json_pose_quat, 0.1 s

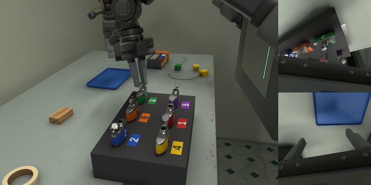R 563 -289 154, 0 0 -100, 0 -100 0, 110. L 430 -39 126, -17 19 -97, -75 -66 0, 15. Camera 337 614 396, 14 -90 -42, -99 -13 -4
{"right": {"position": [0.563, -0.289, 0.154], "rotation": [0.000, 1.000, 0.000, -0.001], "gripper": 0.110}, "left": {"position": [0.430, -0.039, 0.126], "rotation": [0.052, -0.903, 0.409, 0.119], "gripper": 0.015}}

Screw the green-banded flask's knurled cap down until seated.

{"left": {"position": [0.427, -0.041, 0.126], "rotation": [0.079, -0.775, 0.618, 0.103], "gripper": 0.010}}
